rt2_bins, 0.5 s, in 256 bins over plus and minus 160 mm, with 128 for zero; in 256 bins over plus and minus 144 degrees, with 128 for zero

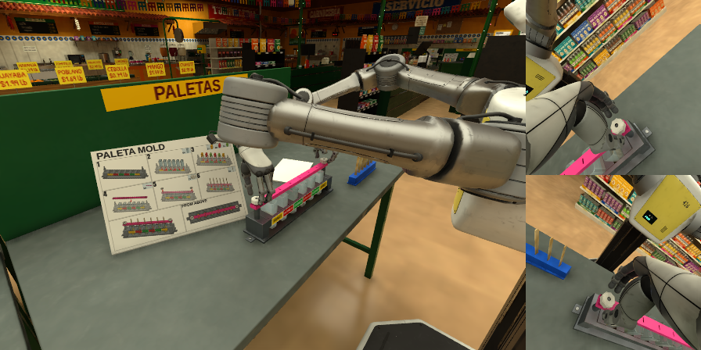R 572 -115 943, 0 0 -100, -99 13 0, 43, tips 14 21 134, 26 80 135, 7 80 135, -11 43 66. L 572 275 944, 0 0 -100, 99 -15 0, 43, tips 14 -22 134, 25 -81 136, 7 -81 135, -11 -44 65. Base. Camera 123 742 1328, 60 -67 -44, -75 -67 -1

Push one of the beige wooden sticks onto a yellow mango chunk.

0 127 127 153 128 128 128 151 128 129 129 128 126 129 128 128 128 128 128 132 143 143 178 128 128 148 154 128 126 128 128 128 128 128 129 128 128 129 131 128 128 128
